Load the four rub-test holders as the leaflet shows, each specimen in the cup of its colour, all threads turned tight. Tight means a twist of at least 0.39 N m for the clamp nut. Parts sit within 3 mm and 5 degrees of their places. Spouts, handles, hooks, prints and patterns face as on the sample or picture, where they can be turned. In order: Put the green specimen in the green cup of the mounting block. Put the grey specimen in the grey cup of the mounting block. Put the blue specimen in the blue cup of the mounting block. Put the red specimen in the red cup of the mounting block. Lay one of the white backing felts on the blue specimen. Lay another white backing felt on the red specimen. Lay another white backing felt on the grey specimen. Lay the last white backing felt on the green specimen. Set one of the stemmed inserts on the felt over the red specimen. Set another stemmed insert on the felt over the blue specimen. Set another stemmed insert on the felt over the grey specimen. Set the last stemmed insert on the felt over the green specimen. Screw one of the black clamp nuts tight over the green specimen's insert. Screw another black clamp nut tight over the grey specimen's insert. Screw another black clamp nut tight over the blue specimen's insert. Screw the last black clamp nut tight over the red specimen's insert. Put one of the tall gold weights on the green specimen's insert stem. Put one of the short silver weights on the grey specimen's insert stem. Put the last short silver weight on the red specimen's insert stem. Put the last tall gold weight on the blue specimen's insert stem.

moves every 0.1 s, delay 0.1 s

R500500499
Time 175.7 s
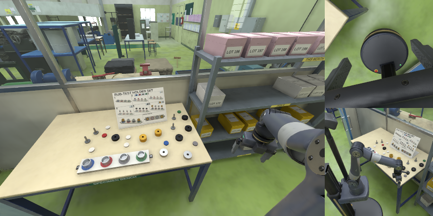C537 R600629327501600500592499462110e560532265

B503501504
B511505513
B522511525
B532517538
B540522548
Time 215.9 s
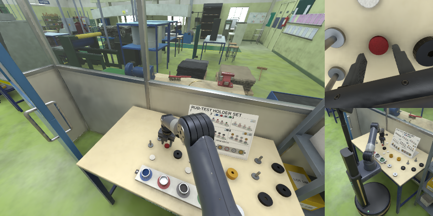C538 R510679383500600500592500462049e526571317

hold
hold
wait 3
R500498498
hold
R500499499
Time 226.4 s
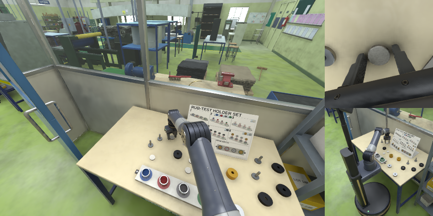C538 R521685402500600500593500538048e532589327

hold
hold
R500499498
hold
hold
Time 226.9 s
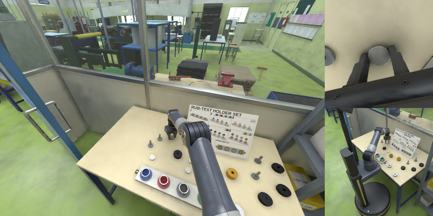C538 R521685401500600500592500539038e532589327

hold
R500496499
R500493499
R501494499
hold
hold
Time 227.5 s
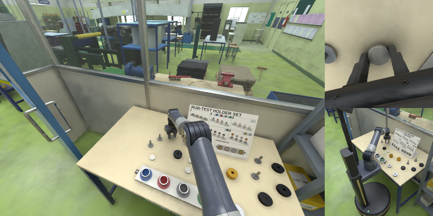C538 R521683401500600500592500539038e532588326

hold
R495494491500503500500
R490489482500507500500
R482487470500511500500
R477488461500513500500
R473488454500514500500
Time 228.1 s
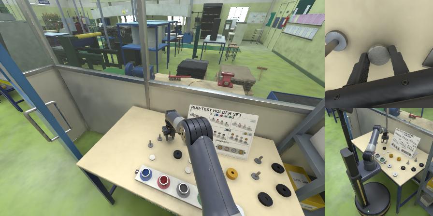C538 R513679390500600500597500524038e528575320

R471488450500515500500
R469488448500515500500
R469488448500514500500
R470489448499514500500
R470488448499515500500
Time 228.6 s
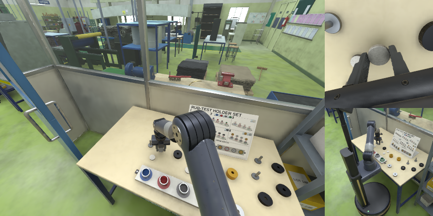C538 R494673359501600500600499493038e519558304

R469489448500515500500
R470490449500514501500
R474492455500515501500
R480496465499514500500
R487501477499511500500
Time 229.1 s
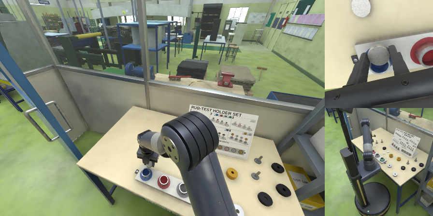C537 R480669338500600500595500469038e512549290

R493504487500508500500
R498503495500505500500
hold
hold
hold
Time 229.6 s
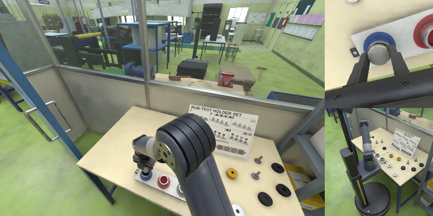C537 R478670335500600500592500461038e511549289

hold
hold
R501500500
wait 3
R499503496
R498506493
R499506494
R500505498500500501511
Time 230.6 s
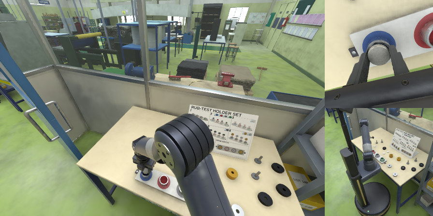C537 R477672333500600500592500461038e510550289

hold
hold
hold
hold
hold
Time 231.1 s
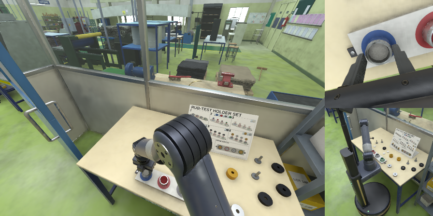C537 R477673333500600500592500461049e510550290

R502495504
R504491511
R506496522
R508505531
R510512538
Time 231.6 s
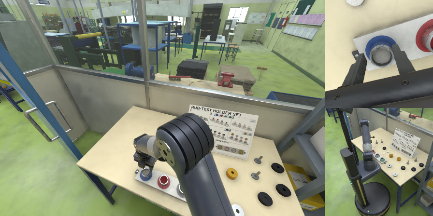C537 R479672340500600500592500461049e511552294

R511513540
R511513536
R508510528
R505507519
R504505512
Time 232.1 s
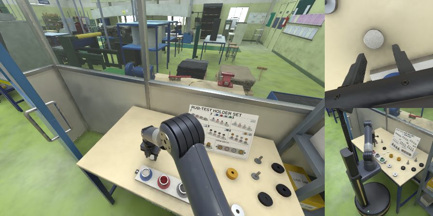C538 R485679359500600500592500461049e513562305

R502502505
R501500501
hold
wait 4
R500498498
hold
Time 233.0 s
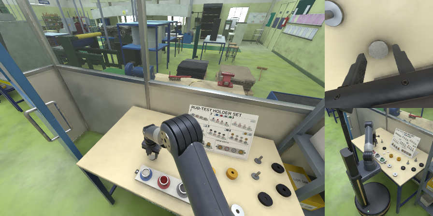C538 R485680361500600500592500461049e513563306

hold
hold
R501505500
R500510500
R500511500
R500509500
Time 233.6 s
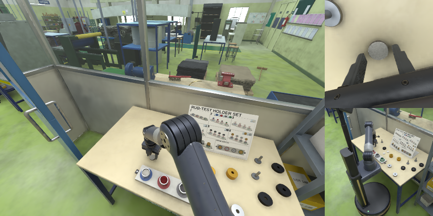C538 R485682361500600500592500461049e512565307

R501507499
R501504499
hold
hold
R500499499500500500487
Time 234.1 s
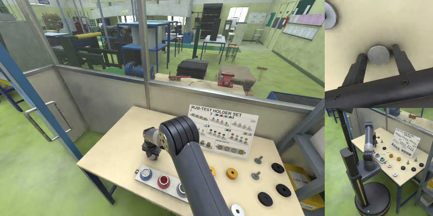C538 R485685361500600500592500461049e512567308

hold
hold
hold
hold
hold
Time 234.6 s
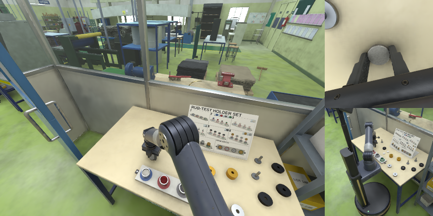C538 R485685361500600500592500461038e511567308

hold
R501496500
R501493500
R501494499
hold
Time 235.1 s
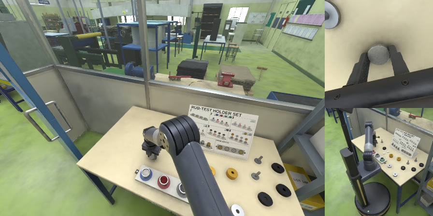C538 R485683361500600500592500461038e512566308

hold
hold
R504494493
R507489486
R512486477
R517485469
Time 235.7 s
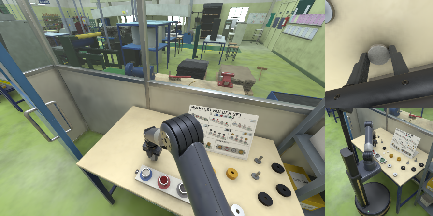C538 R488680355500600500592500461038e514560303

R520483463
R522483459
R522484458
R522485458
R520488463
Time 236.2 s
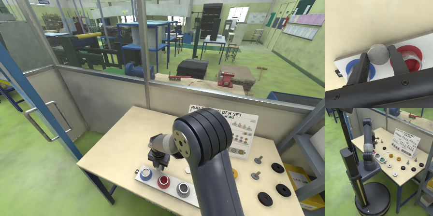C537 R498671334500600500592501461038e521545289

R516492470
R511498480
R506502490
R503502496
hold
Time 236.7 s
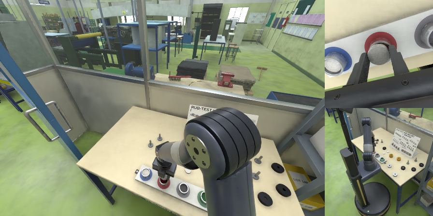C537 R503670324500600500592500461038e524541284

hold
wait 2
R500503496
R499506493
R499507494
R500505498500500500511
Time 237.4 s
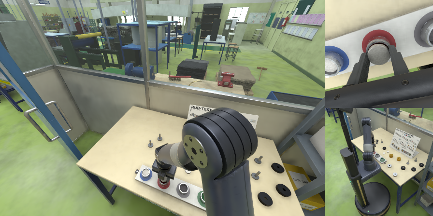C537 R503673322500600500592500461037e523542285

R501503499
hold
hold
hold
hold
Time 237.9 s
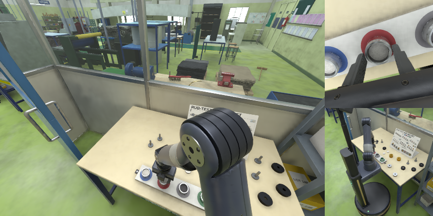C537 R503674322500600500592500461048e522542285

hold
R505494502
R511489505
R522492509
R532499514
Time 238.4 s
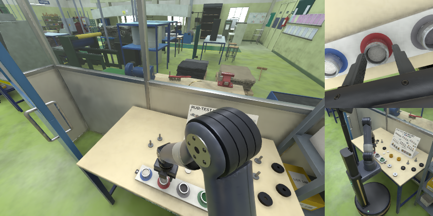C537 R508671325500600500592500461048e526541284

R540504517
R543507519
R545509520
R544510520
R538510516
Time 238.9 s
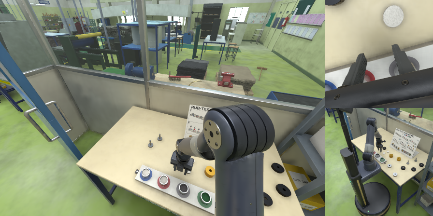C537 R531675335500600499592500461048e537544293

R529510512
R518509507
R510508503
R504504501
R501501500
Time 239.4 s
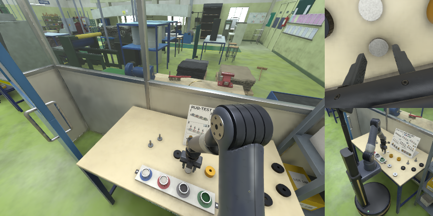C537 R540679338500600499592500462048e542547298

hold
hold
R500505500
R501510500
R501511500
R501510500
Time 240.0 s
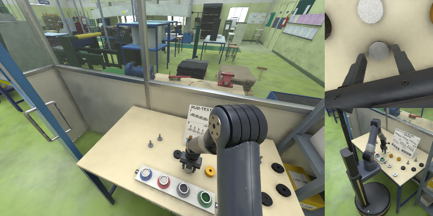C537 R540683339500600499592500461048e542549301

R500507499
R500504499
hold
R501500499
R501500499501500500487
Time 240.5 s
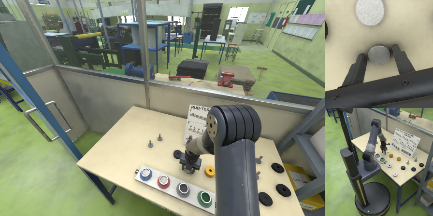C537 R540685339500600500592500461048e542551302

hold
hold
hold
hold
hold
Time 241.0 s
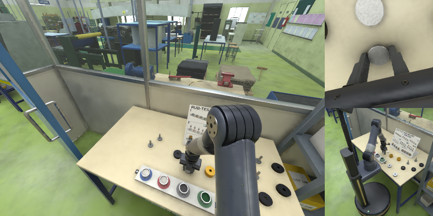C537 R540685339500600500592500461037e542551302

hold
hold
R500499499
R500496499
R500493499
hold
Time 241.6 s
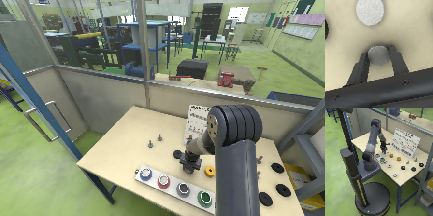C537 R540684339500600500592500461037e542550301

R501498499
hold
hold
R499492497
R497484492
R493480482
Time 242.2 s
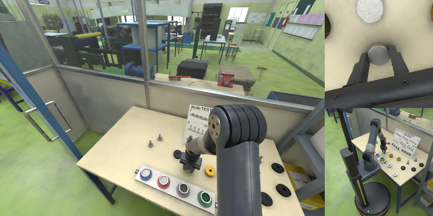C538 R539680337500600500592500461037e542547298

R489479471
R485479463
R484481460
R486486464
R489491471
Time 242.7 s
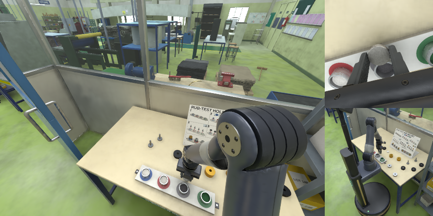C537 R531670319500600501592500461037e538537281

R493497480
R496503489
hold
R500501499
hold
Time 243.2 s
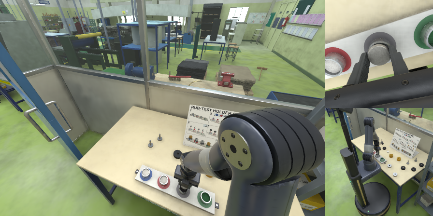C537 R529671314500600500592500461037e537536278

hold
hold
hold
R501500500
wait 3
R499503496
R498506493
R499507494
R501506498500500500511
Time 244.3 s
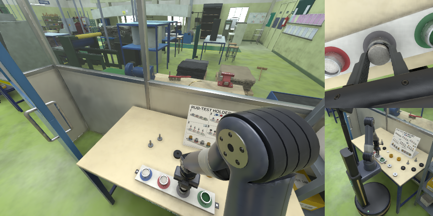C537 R528672312500600500592500462037e536537280

hold
hold
hold
R500500499
hold
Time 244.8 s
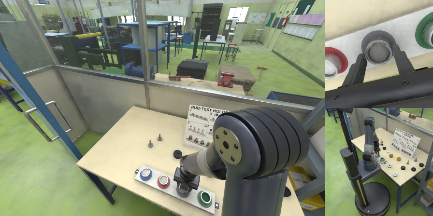C537 R528674312500600500592500462048e536537281

hold
hold
R503494505
R507490512
R512494524
R517501535
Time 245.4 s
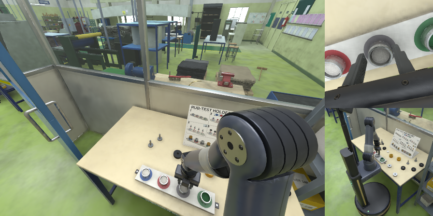C537 R531671318500600500592500461048e538537282

R521507543
R523511546
R523512548
R522512547
R520510540
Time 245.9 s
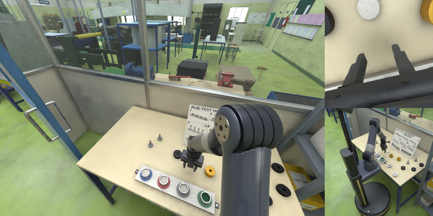C537 R543677343500600500592500462048e544547298

R516508531
R511505522
R507503514
R503501506
R501500500
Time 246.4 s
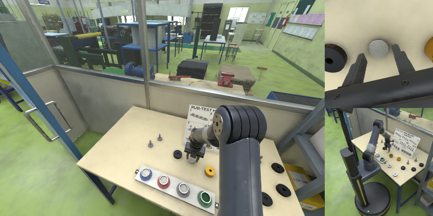C538 R549680354500600500592500461048e547553304

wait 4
R500499499
hold
hold
R500505499
R500510500
R501511500
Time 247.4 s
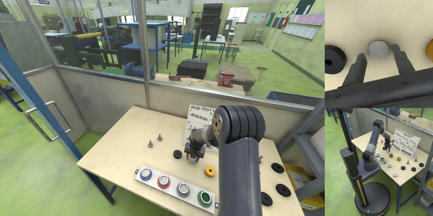C538 R549682354500600500592500461048e547554306

R501510499
R501508499
R500504500
hold
R500501499500500500487
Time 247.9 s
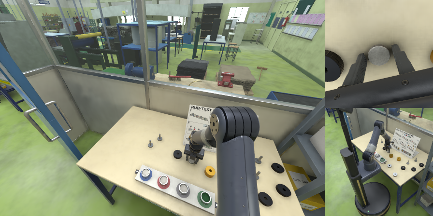C537 R549685354500600500592500461048e547556308

hold
hold
hold
hold
hold
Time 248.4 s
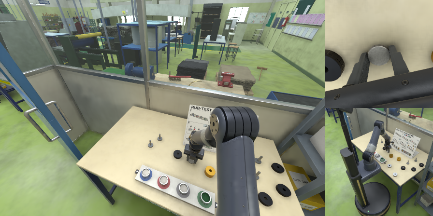C537 R548685354500600500592500462038e547556308

R501500499
R501497499
R501494499
R501495499
hold
hold
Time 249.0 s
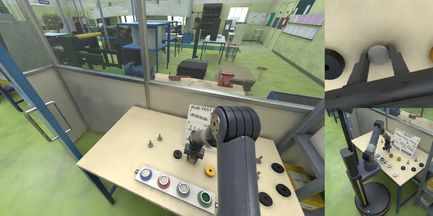C538 R549684354500600500592500461038e547555307

R502494490
R503488480
R504484468
R506484457
R507484448
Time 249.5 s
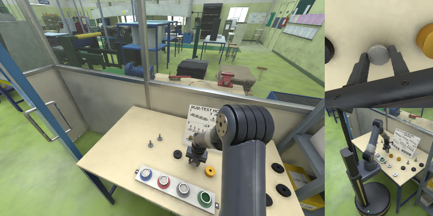C538 R550678341500600500592500462038e548547298

R508483443
R508483441
R508484443
R507488451
R505492459
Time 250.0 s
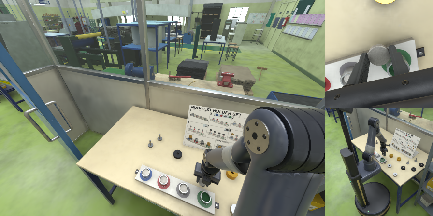C537 R553670311500600501592500462038e549535277

R504499474
R502503486
R501503494
hold
hold
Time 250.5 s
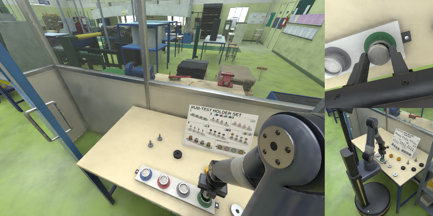C537 R554671303500600500592500462038e550533273

hold
hold
hold
R501500501
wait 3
R500503496
R499506492
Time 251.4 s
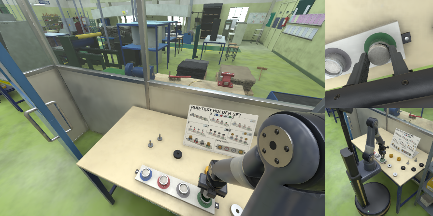C537 R554671304500600500592500462038e550534274

R499507494
R499505497
R500503499
R501502500500500500511
R501501500
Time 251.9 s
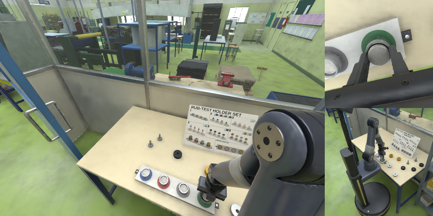C537 R554674302500600500592500462038e550535277

hold
hold
hold
hold
R505493502500498501500
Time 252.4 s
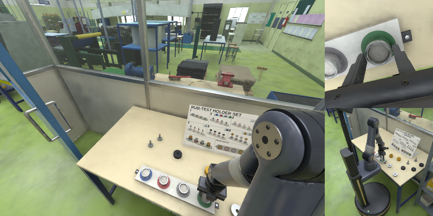C537 R554674302500600500592500462049e550535277

R513487506500495501480
R526487512500492500500
R536492518500491500500
R545496523500490500500
R550498526500490500500
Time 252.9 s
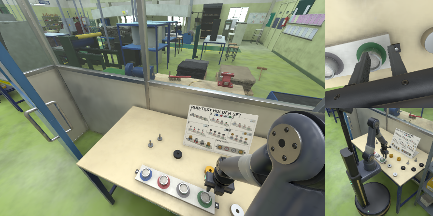C537 R569669309499600500597501475029e557535275

R552499526500490499500
R553499526500489499500
R551499526500489500500
R552499527501490500500
R551500526501490499500
